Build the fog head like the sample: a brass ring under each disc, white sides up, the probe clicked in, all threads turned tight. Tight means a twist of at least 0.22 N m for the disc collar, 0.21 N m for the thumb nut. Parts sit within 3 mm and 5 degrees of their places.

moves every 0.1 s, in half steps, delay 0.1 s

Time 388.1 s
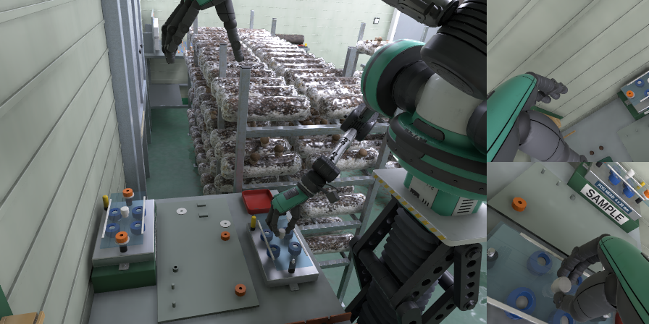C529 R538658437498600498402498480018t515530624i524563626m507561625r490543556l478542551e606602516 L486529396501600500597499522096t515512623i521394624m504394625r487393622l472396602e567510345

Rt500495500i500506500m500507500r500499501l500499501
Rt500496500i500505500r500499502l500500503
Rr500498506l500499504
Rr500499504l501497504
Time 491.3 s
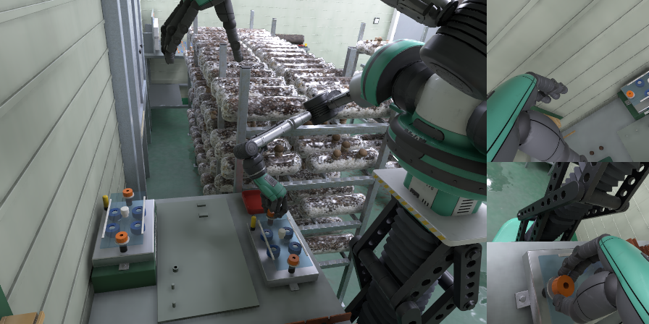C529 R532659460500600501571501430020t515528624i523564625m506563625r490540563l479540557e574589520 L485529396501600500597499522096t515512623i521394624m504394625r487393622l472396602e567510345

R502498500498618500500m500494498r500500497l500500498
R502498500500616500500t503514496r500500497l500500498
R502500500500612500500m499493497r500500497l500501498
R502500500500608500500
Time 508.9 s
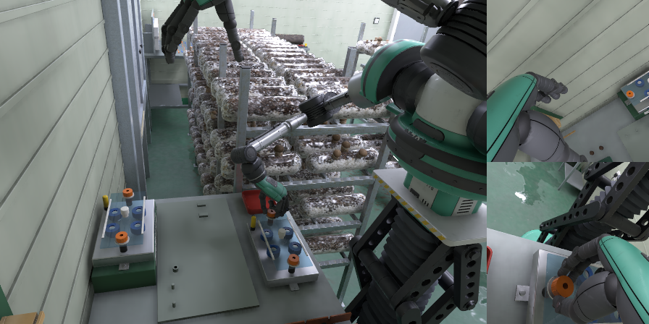C529 R532659460499600500593501464021t514527624i524563625m506563625r490541564l479539558e568591515 L485529396501600500597499522096t515512623i521394624m504394625r487393622l472396602e567510345

R502500500500612498500t502512497m500496498
R502500500498616498500t502513497i500496499m500495499r500500497l501501497e559452564
R504500500498616500500t503514496i500495498m500494498
R504500500500616500500t503515496r499500497l500500498
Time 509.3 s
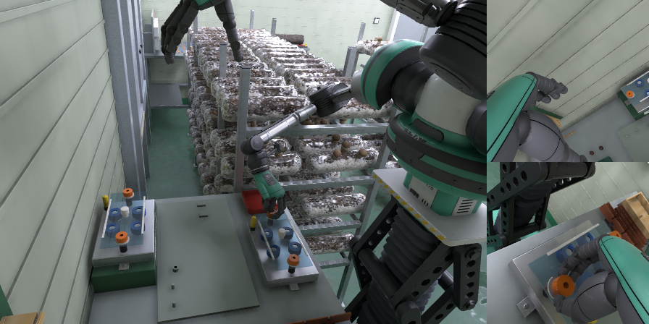C529 R532659461500600501537501407020t514528624i524563625m506563625r491540561l479540555e579582527 L485529396501600500597499522096t515512623i521394624m504394625r487393622l472396602e567510345

R502500500500612498500r499500497l500500498
R502500500500606498500i499495499l500500498
R504500500498590500500t504514497r500501497l500501498
R504500500498570502500
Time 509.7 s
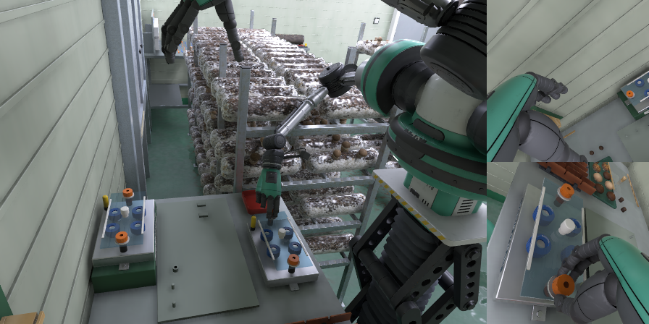C529 R532659461500600501469501405020t514529624i524564625m506563625r490541558l479540552e584566535 L485529396501600500597499522096t515512623i521394624m504394625r487393622l472396602e567510345

R504500499498556500500e505474507
R504500497498552498500i499493498m500492497r500501499l500501499e522502505
R505500495498558498500
R504500497500572500500e585570497
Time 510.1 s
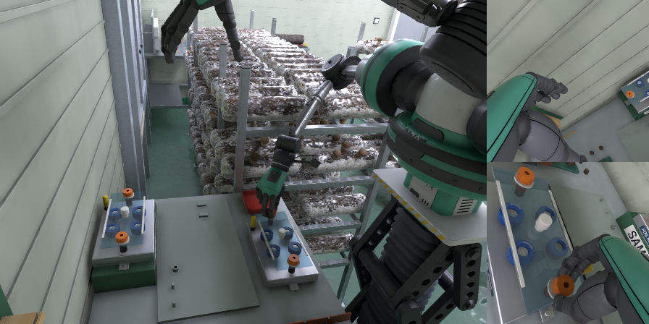C529 R532660461501600500439501421020t514528624i524563625m506563625r490542557l478541551e588565536 L485529396501600500597499522096t515512623i521394624m504394625r487393622l472396602e567510345

R502498498500584502500i499495498r500501499e620608477
R502498500500594502500
R500496500500600500500
R500496500500608500500e610638379
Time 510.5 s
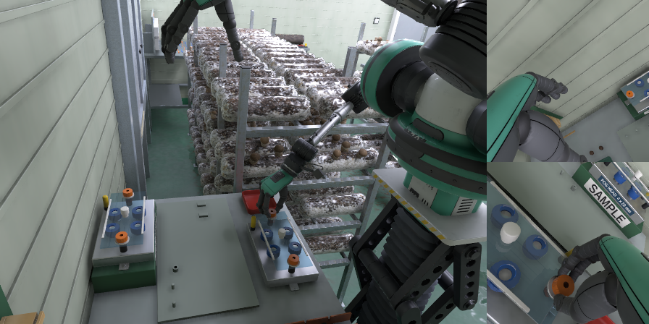C529 R533660461501600499404501473020t515528624i524564625m507563625r490542556l478541551e614590526 L486529396501600500597499522096t515512623i521394624m504394625r487393622l472396602e567510345

R498496500502614500500
R498496500502616500500
R498496500500618500500e518588341
R498496500500594500500
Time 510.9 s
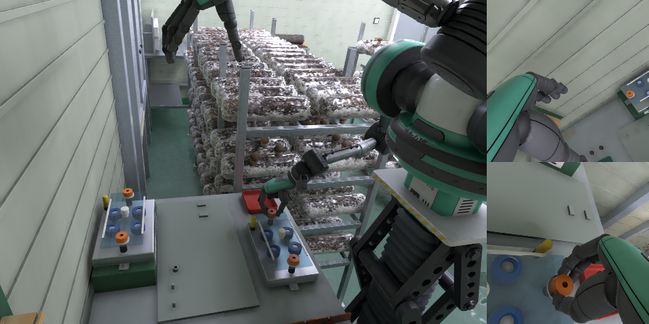C529 R533660461501600499414501551020t516528625i524564625m507562625r490542556l478541551e626612496 L486529396501600500597499522096t515512623i521394624m504394625r487393622l472396602e567510345

R498494500502548500500
R498496500502514500500
hold
hold
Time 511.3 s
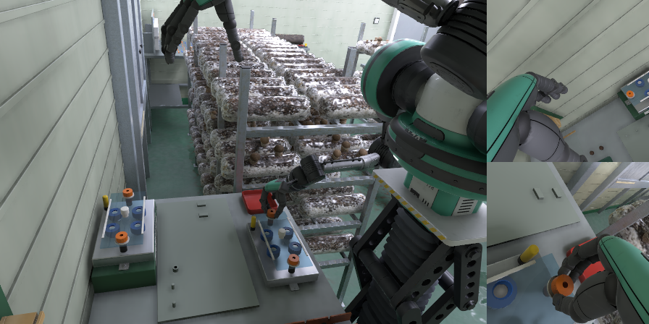C529 R533659460500600500427501568020t516528625i524564625m507562625r490542556l478541551e625615488 L486529396501600500597499522096t515512623i521394624m504394625r487393622l472396602e567510345

R498496502500454500500t501507498i499497499m500497499
R496496500502408502500t499500500i500499500m500500501e500442625
R498496500500384502500t499499500i500501500m500501500
R500498498500382502500t499499500i500502500m500502500
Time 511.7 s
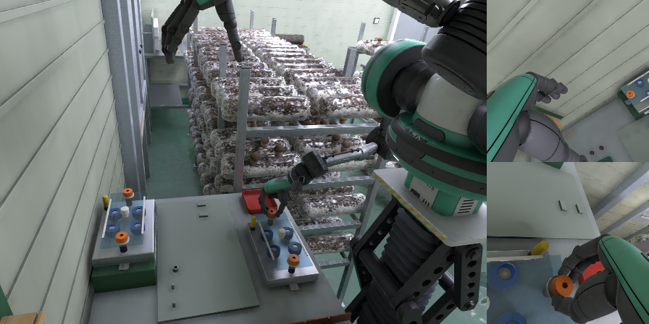C529 R533659461501600501401500513023t516526625i524565625m506563626r490542556l478541551e624605508 L486529396501600500597499522096t515512623i521394624m504394625r487393622l472396602e567510345

R500500498498384500500t500498500i500503500m500503500e424376644
R502500496498388500500t500497500i500502500m500504500
R502500496498396500500t500497500i500503500m500504500e392376587
R503500494498404500500i500501500m500504500r500500501l500500501e395396551
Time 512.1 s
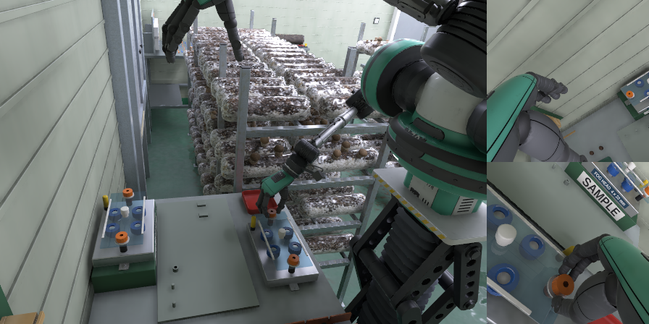C529 R533660460501600501420501440030t515523625i524568625m506568625r490542556l478541551e605580532 L485529396501600500597499522096t515512623i521394624m504394625r487393622l472396602e567510345

R503498494498412500500i500501500r500500503l500500502e385400530
R500498502500426502500r500500503l500500503
R495500507500438502500i500501500r500499503l500499503
R497498506500442500500t500501500l501498505
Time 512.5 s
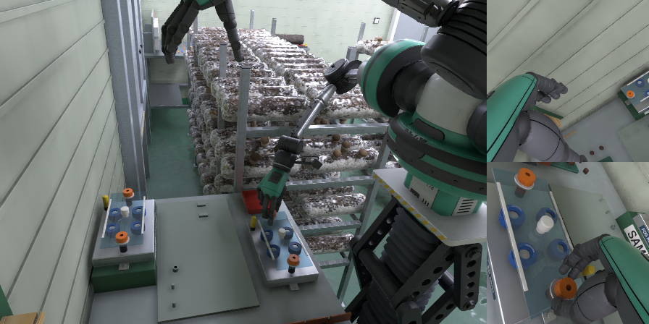C529 R532660460500600501456501410031t515523625i524569625m506570626r490542559l478541554e587565536 L485529396501600500597499522096t515512623i521394624m504394625r487393622l472396602e567510345

R500498502500432500500r500497504
R502498498498414500500r500498504l501499504
R502498496498398500500l500500502
R500498496498388502500r500500502
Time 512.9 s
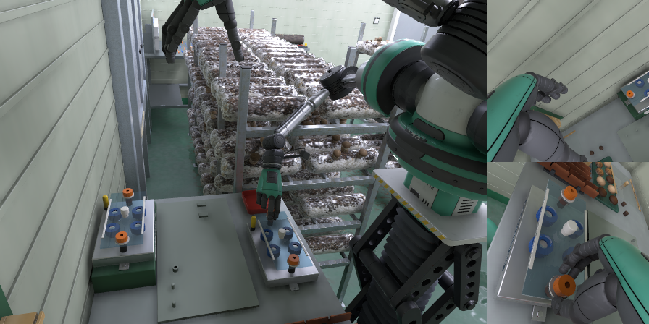C529 R533660460500600501512501401031t516524625i524569625m506570626r490539564l479539559e585576532 L486529396501600500597499522096t515512623i521394624m504394625r487393622l472396602e567510345

R500500498500384502500r500500502l500500501
R500500500502382500500
R500500500502382500500r500501501e431542437
R498498502502382500500
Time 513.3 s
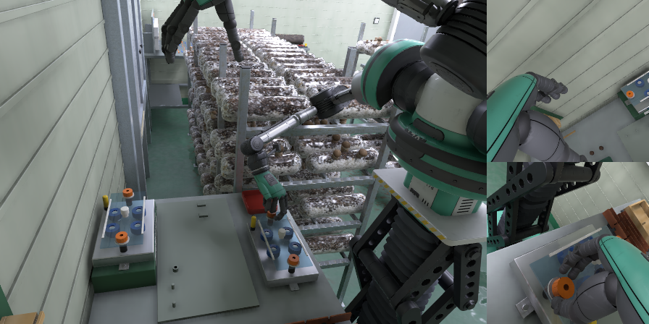C529 R533660460500600499582500442031t516524625i524569625m506570626r490540565l479539560e573589520 L485529396501600500597499522096t515512623i521394624m504394625r487393622l472396602e567510345

R498498502502396502500
R500498502504438500500t499500499
R500500502
R500500502502498500500
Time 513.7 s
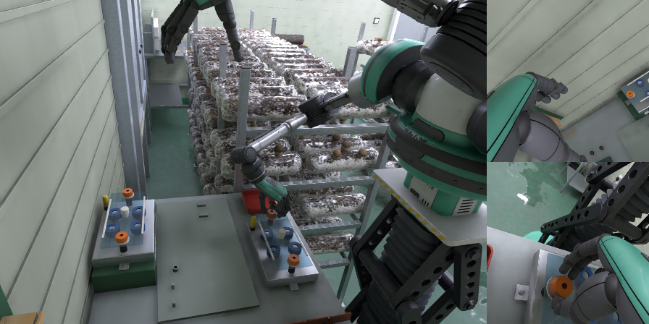C529 R533659460500600500599500487031t515524624i524569625m506570626r490540566l479539560e566592513 L485529396501600500597499522096t515512623i521394624m504394625r487393622l472396602e567510345

hold
Rt500503500i500497500m500495499
R500502500500502500500t500509500i500491500
Rt500509501i500496501m500495500
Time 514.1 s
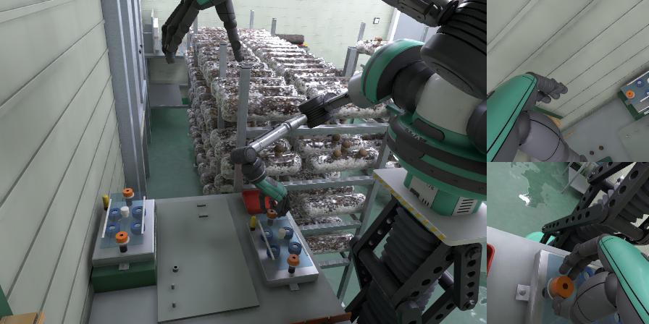C529 R533659460500600500599500486023t515527624i524565625m506565625r490540566l479539560e566592513 L485529396501600500597499522096t515512623i521394624m504394625r487393622l472396602e567510345

R500500498500504500500t500498500i500495500m500496500
R502500498i500501500m500496501
R502502500500502500500t500506498i499496499m500499499
R500500500500516500500t501513497i499494498m500498498r500500498l500500498
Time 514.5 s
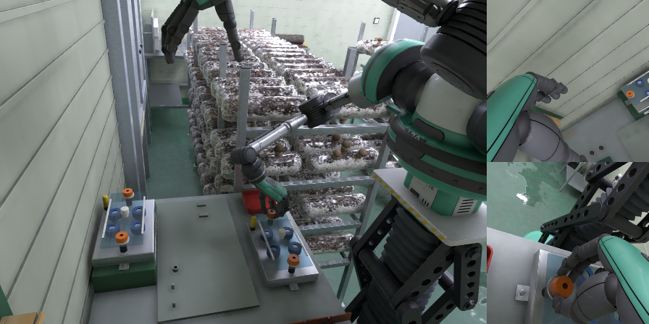C529 R533659460500600500599500484022t515526624i524564626m506563625r490540566l479539560e566592513 L486529396501600500597499522096t515512623i521394624m504394625r487393622l472396602e567510345

R500500500500556500500t501515497i499493498m500497498r500500497l501500497
R502500500500594500500t501512498
R502500500500612500500t502512498r500500497l501501497
R502500500498616500500t503514497i499493498m499495498r500500497e559450564
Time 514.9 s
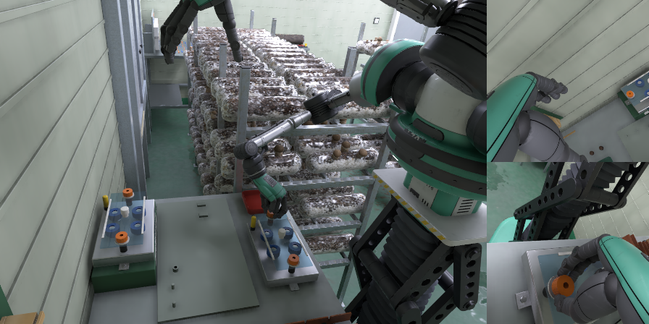C529 R532660460500600501576501435020t513528624i524563625m507563625r491540562l479539557e574588521 L485529396501600500597499522096t515512623i521394624m504394625r487393622l472396602e567510345

R502500500498618500500t504515496i499492498l500500498
R502500500498616498500t505515496r499500497l500500498
R502500500498610498500l500500498
R502500500500602500500r500501497l500501498
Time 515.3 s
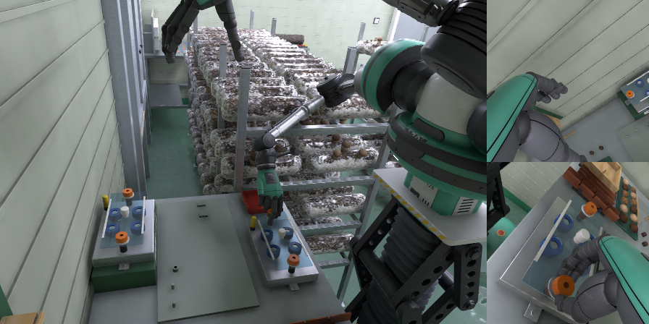C529 R532660461500600501504501400019t513529624i524563626m506563625r490540559l479540554e584574533 L485529396501600500597499522096t515512623i521394624m504394625r487393622l472396602e567510345

R502500500500586500500i498491497r500501498l500501498
R504500499498568500500
R504500499498558500500e511480507
R504500497498556500500t505514496r500501499l500501499e534514504
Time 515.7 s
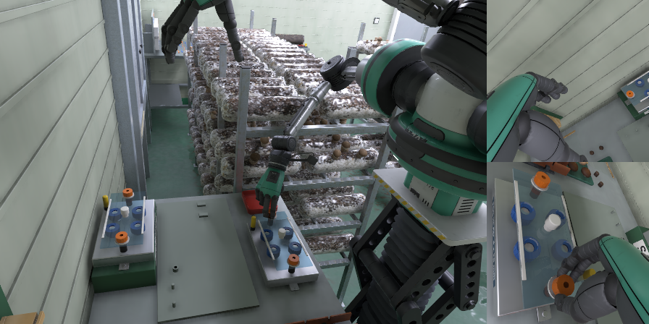C529 R532660461500600501453501412019t513529624i524563626m506563625r490541557l478541552e585564536 L485529396501600500597499522096t515512623i521394624m504394625r487393622l472396602e567510345

R505500495498566500500e583564498
R504498499500582500500e613598482
R502498502500596500500t507516496m500496499r499502499e620610463
R500498500502604500500e617624432
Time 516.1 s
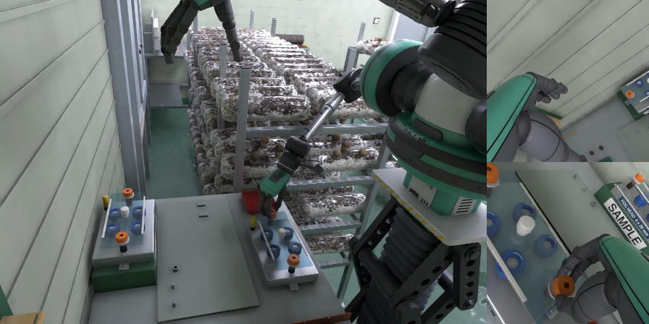C529 R532660461501600500410501457019t514529624i524564625m506563625r490543556l478542551e604580533 L485529396501600500597499522096t515512623i521394624m504394625r487393622l472396602e567510345

R500496500502610500500
R500496500500614500500e593632367
R498496500500616500500
R498496500502618500500e528600344
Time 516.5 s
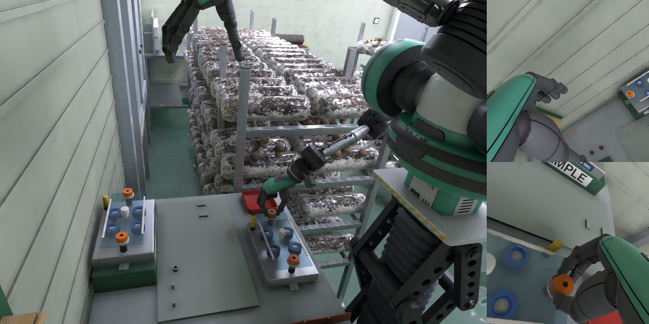C529 R533660461501600499403501526019t516529624i524564626m506562625r489543556l478542551e623605508 L486529396501600500597499522096t515512623i521394624m504394625r487393622l472396602e567510345

R500496500502604500500
R498494498502562500500
hold
R498496500500504500500
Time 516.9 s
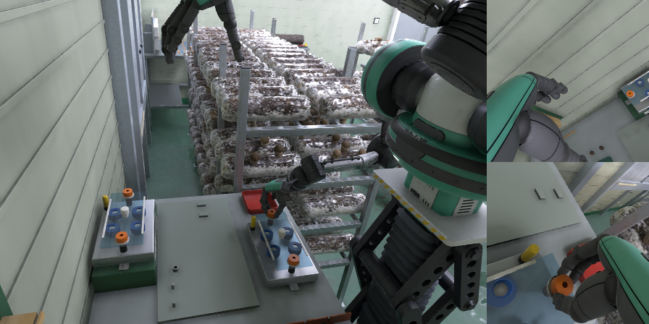C529 R533660460500600500426501568019t515529624i524564626m506562625r489543556l478542551e624615490 L485529396501600500597499522096t515512623i521394624m504394625r487393622l472396602e567510345

hold
R500500500
Rt502515496i498490497m500497499
R500498500
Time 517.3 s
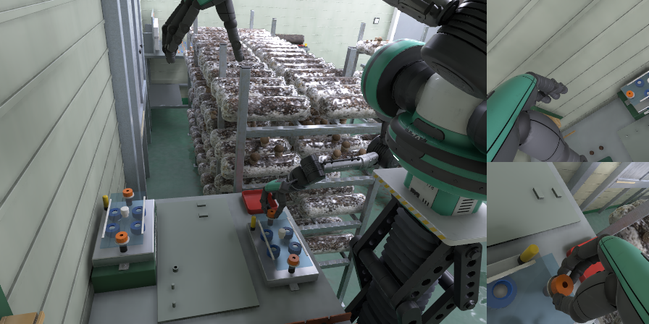C529 R533660460500600499427501568019t516529624i524564626m506562625r489543556l478542551e624615490 L486529396501600500597499522096t515512623i521394624m504394625r487393622l472396602e567510345

hold
R500498500500492500500t502511497i499492498m500498499
R498498500500454500500t501504499i500497499m500499499
R498496500500412500500t500499500i500501500m500501500e497442619
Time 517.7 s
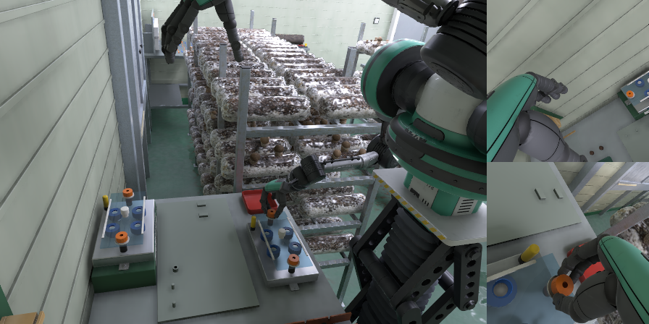C529 R533660461501600500414501551020t516528624i524564626m506562624r489543556l478542551e624613494 L486529396501600500597499522096t515512623i521394624m504394625r487393622l472396602e567510345

R498496500500388502500t500499500i500501500m500502500
R500498498500384502500t500499500i500502500m500502500e453392651
R500500496500386502500t499498500i500502500m500503500
R502502496498388500500t499496500i500505500m500505500r500499501l500499501e395364616
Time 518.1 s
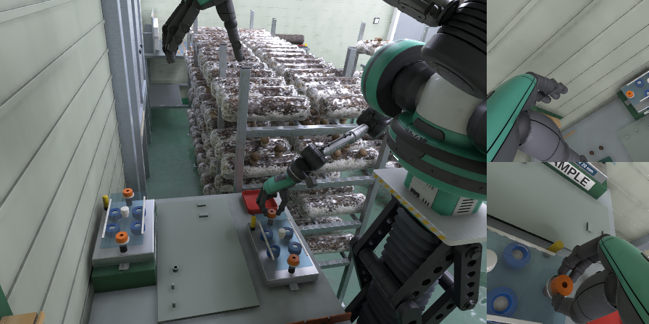C529 R533660460500600501404500472025t516526625i524567626m506565625r489543556l478542551e615593524 L486529397501600500597499522096t515512623i521394624m504394625r487393622l472396602e567510345

R502500498498394500500m500505501r500499502l500500503e389372581
R500498496498400500500t500498500i499502500r500498506l500499504e383384550
R500500498498410500500r500499504l501497504e382396526
R497500506500428500500t500501500m501500500r500499506l501498505
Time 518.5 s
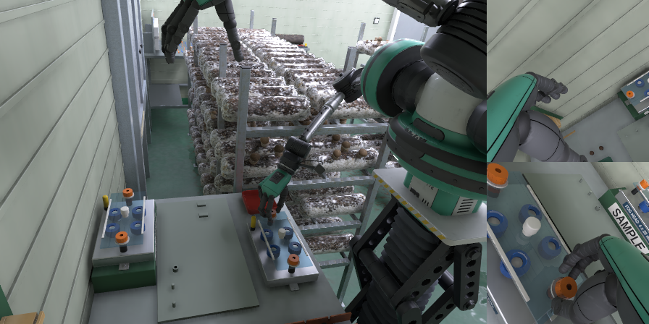C529 R533660459501600500439501421032t515523625i524570626m506570626r490541560l478540555e592569536 L485529396501600500597499522096t515512623i521394624m504394625r487393622l472396602e567510345

R495500509500440502500r500499505
R498500504500444500500
R500500500500432500500l501500502
R502498498498412500500r500500501
